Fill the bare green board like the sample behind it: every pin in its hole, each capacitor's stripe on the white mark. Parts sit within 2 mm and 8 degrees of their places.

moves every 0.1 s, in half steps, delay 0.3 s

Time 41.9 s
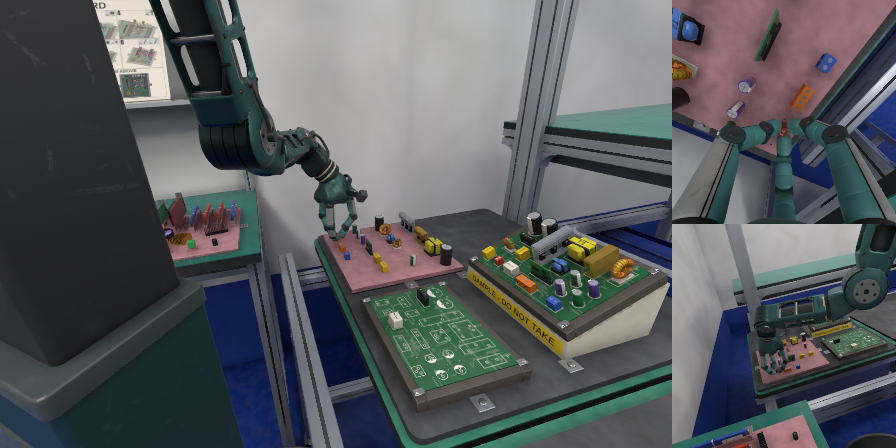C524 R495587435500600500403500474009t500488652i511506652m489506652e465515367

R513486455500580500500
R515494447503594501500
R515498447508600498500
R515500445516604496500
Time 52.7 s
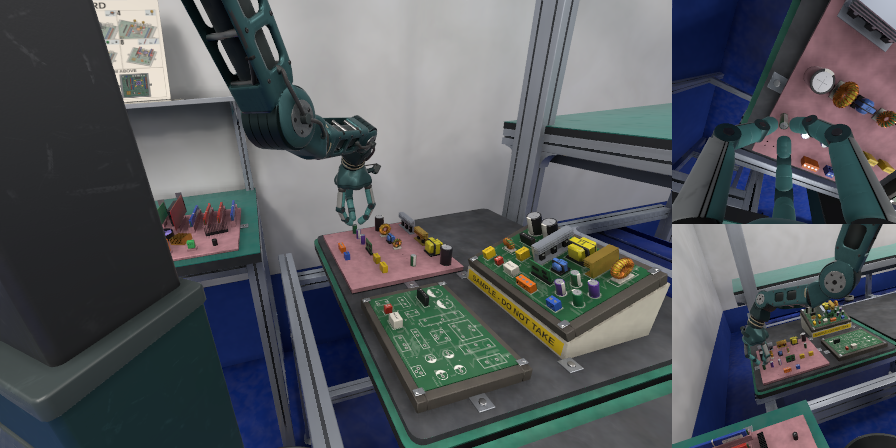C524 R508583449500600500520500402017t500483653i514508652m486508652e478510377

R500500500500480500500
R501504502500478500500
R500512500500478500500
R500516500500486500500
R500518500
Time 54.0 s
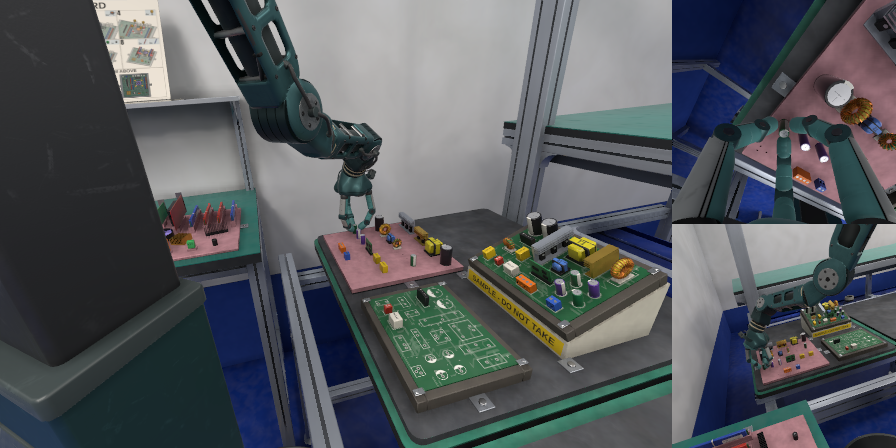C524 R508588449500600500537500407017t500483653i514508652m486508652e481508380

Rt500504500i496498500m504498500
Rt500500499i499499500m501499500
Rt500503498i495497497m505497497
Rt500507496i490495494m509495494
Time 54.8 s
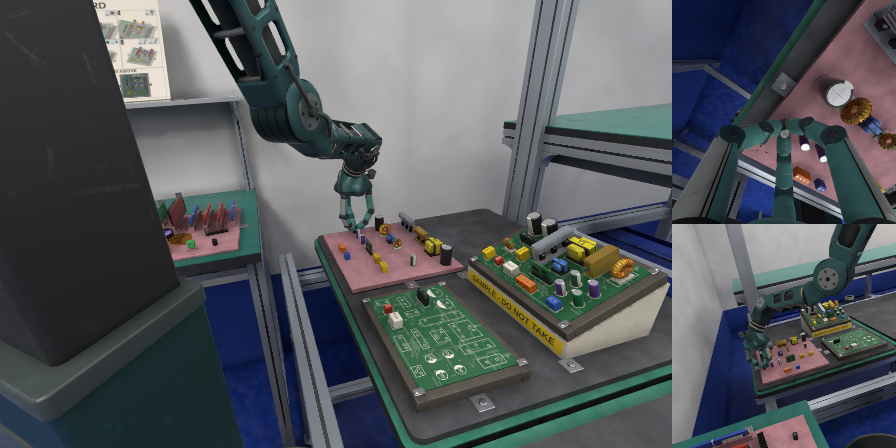C524 R508588449500600500537500407008t500488652i511506652m489506652e481508380

R500488500
R500486500
R500490500
hold
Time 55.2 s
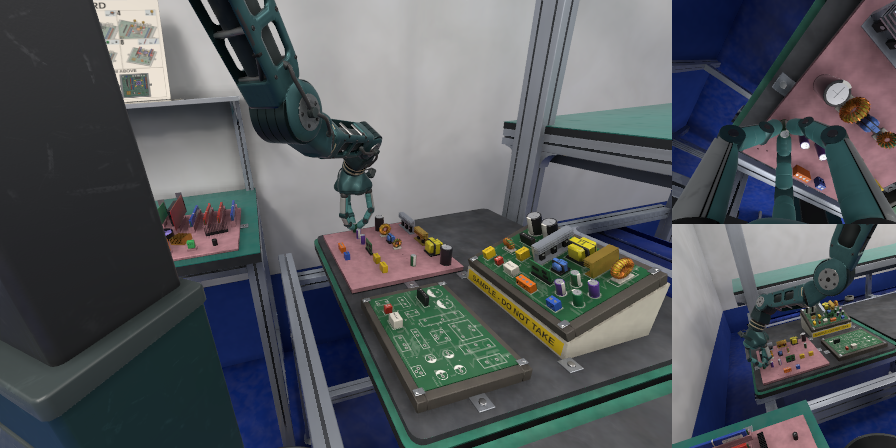C524 R508587449500600500537500407008t500489651i511506652m489506652e481508380

hold
R500492500
R501482497
R503468487500506500500
R507458470500514500500
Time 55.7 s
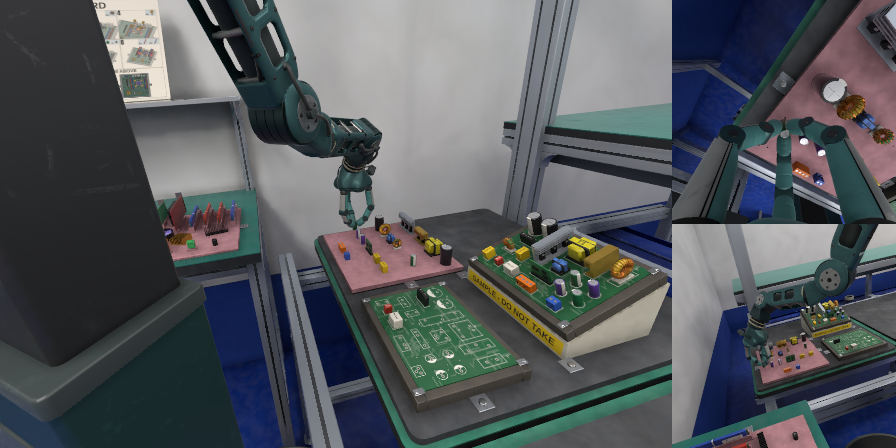C524 R508585449500600500537500407008t500489651i511506652m489506652e480509379

R515464438500526500500
R522478408499538498500
R527492383497548499500
R532498369497554499500
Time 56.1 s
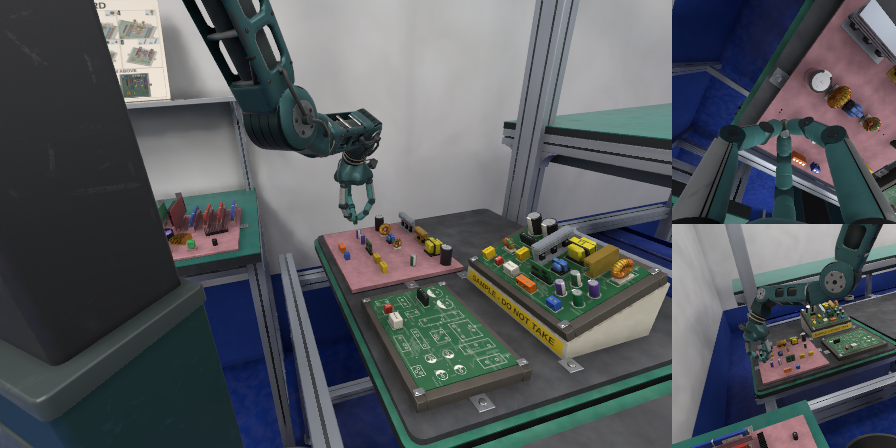C524 R509579446500600500533500405008t500489651i511506652m489506652e478511375

R533500364499556498500
R532500366498556496500
R532502366496556497500
R533502364496556497500
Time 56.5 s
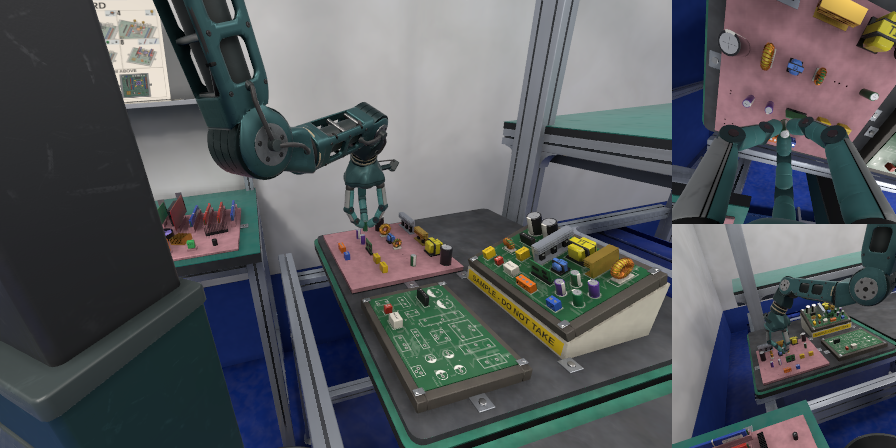C524 R514576423500600500500500400008t500489651i511506652m489506652e469516357

R533502364498558496500
R534502365498558496500
R534502365496556497500
R536502365496556497500
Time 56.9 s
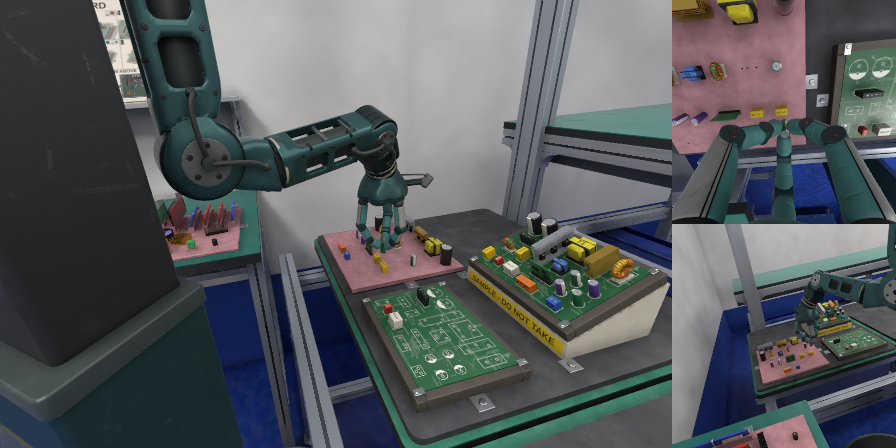C524 R521575394501600499459499409008t500489651i511506652m489506652e456517345

R536506365498556496500
R533512368498554496500
R531522385496548497500
R526530406496538497500
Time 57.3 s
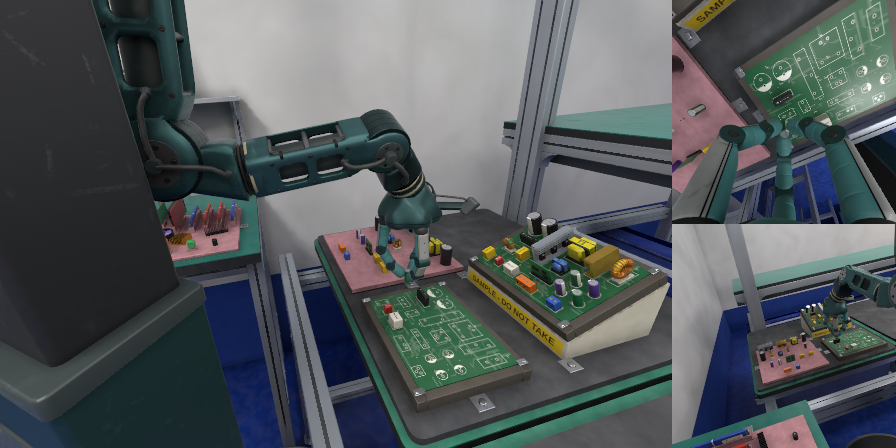C524 R528576365502600498425500433008t500489651i511506652m489506652e448516346

R516528440496524497500
R509520469499512498500
R505512488499504498500
R503508496497502499500
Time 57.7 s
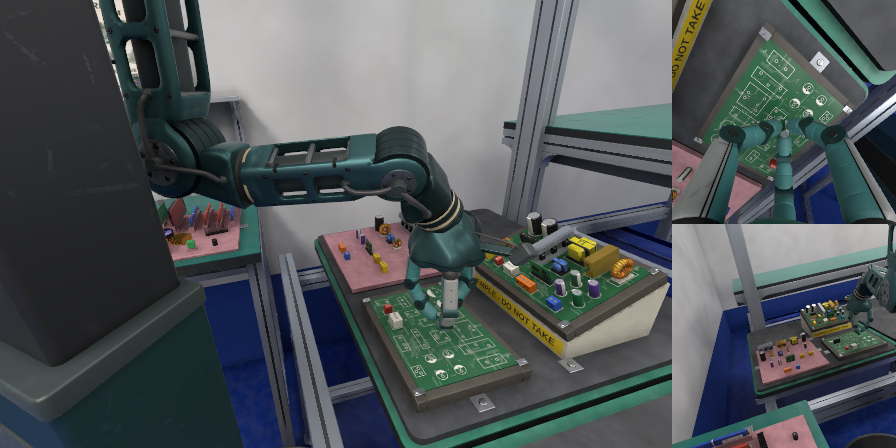C524 R534580341503600497407501463008t500489651i511506652m489506652e452517350

R500506500
hold
hold
hold
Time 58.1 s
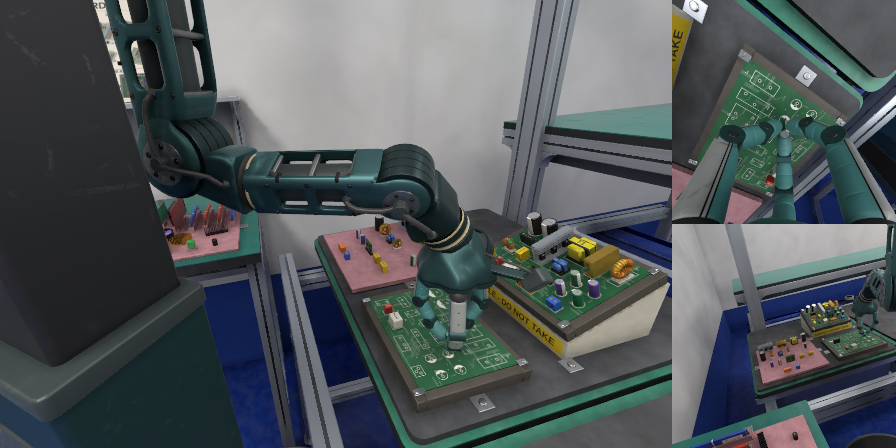C524 R535583337503600496405502469008t500489651i511506652m489506652e453517350

hold
R501502502500496500500
R501504502
R500504500500496500500
R500504500
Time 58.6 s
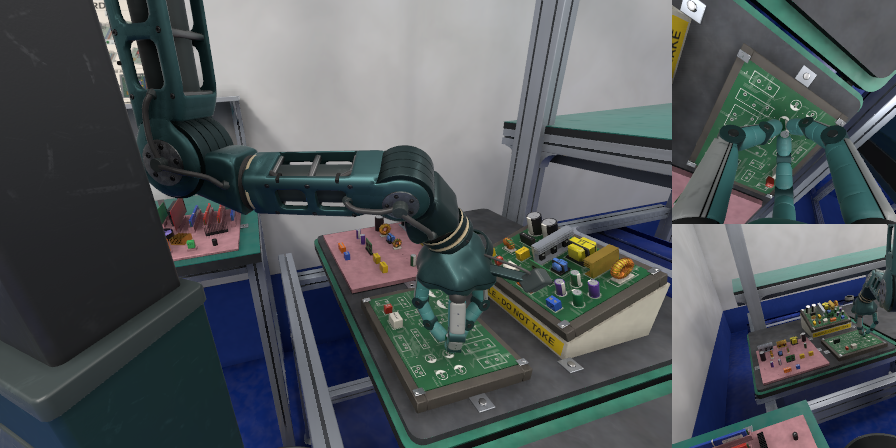C524 R535583337503600496405502468008t500489651i511506652m489506652e453517350

R500506500
R500506500
hold
Ri491493494m508494495
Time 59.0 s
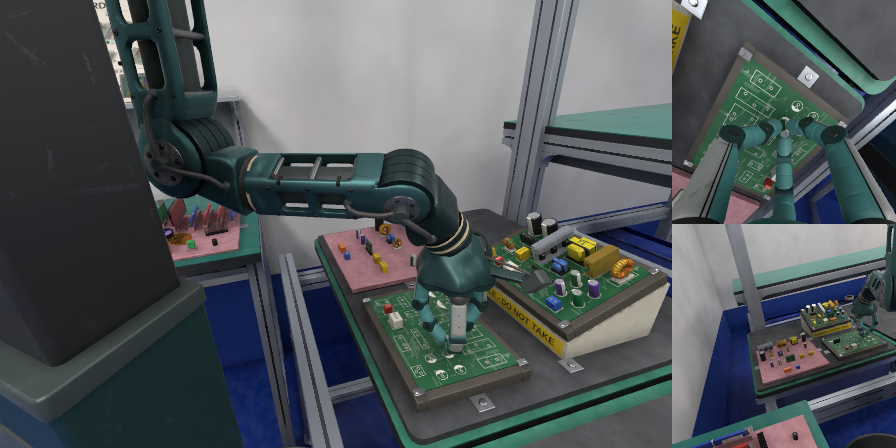C524 R535584337504600496406502466008t500489651i511506652m489506652e453517349

Ri491493494m508494495
Ri491493494m508494495
Ri491493494m508494495
Ri491493495m508494496
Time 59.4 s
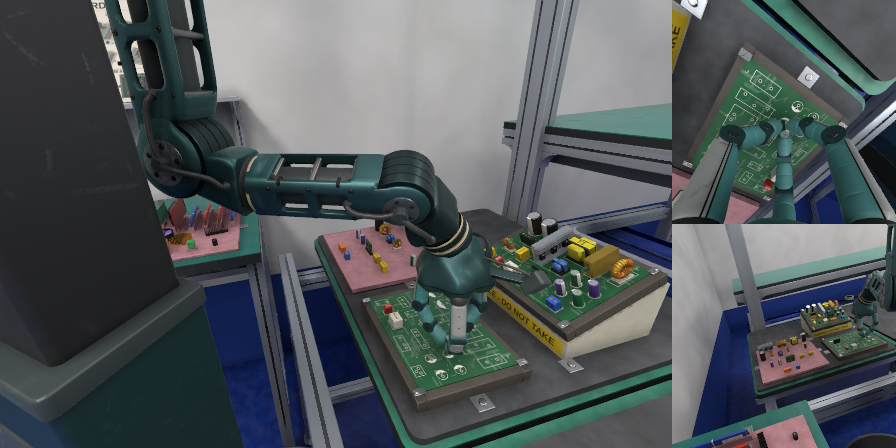C524 R535584337504600496406502466008t500489651i511506652m489506651e454517349

Ri491493495m508494496
Ri491493495m508494496
R500502500i491493494m508494495
Ri491493494m508494495
